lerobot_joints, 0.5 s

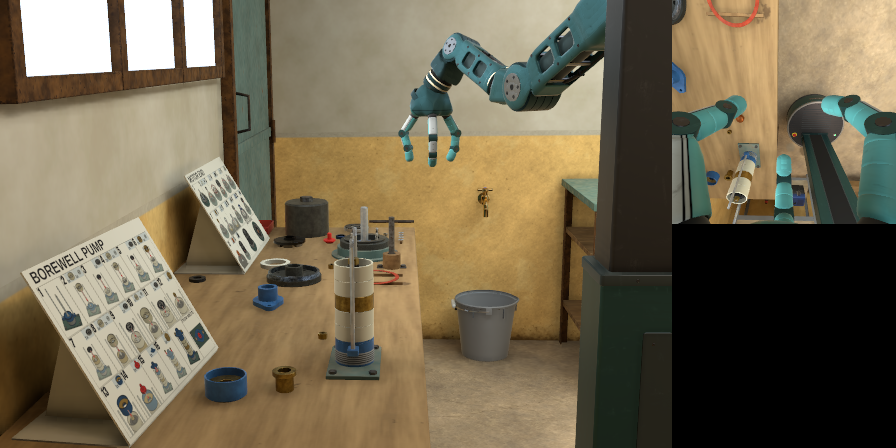R joints -26 51 61 22 -78 147, 604 296 340, 1 0 -100, -50 -87 0, 88, tips 0 -52 152, 45 26 152, -45 26 153. Torso joints 834. Base. Camera -1255 411 565, 98 5 -20, 5 -100 -2
{"j1.pos": -25.5, "j2.pos": 51.3, "j3.pos": 61.0, "j4.pos": 21.9, "j5.pos": -78.3, "j6.pos": 147.3, "grip.pos": 59, "thumb_x.pos": 0.0, "thumb_y.pos": -52.0, "thumb_z.pos": 152.5, "index_x.pos": 45.1, "index_y.pos": 26.0, "index_z.pos": 152.3, "middle_x.pos": -45.2, "middle_y.pos": 26.1, "middle_z.pos": 152.7, "t1.pos": 833.8, "forward.pos": 0.0, "left.pos": 0.0, "turn_left.pos": 0.0}

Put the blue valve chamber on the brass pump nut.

{"j1.pos": -25.7, "j2.pos": 51.0, "j3.pos": 61.9, "j4.pos": 21.7, "j5.pos": -78.8, "j6.pos": 147.7, "grip.pos": 60, "thumb_x.pos": 0.0, "thumb_y.pos": -52.2, "thumb_z.pos": 152.5, "index_x.pos": 45.7, "index_y.pos": 25.7, "index_z.pos": 152.3, "middle_x.pos": -45.6, "middle_y.pos": 26.7, "middle_z.pos": 152.6, "t1.pos": 833.8, "forward.pos": -1.7, "left.pos": 0.0, "turn_left.pos": 3.0}
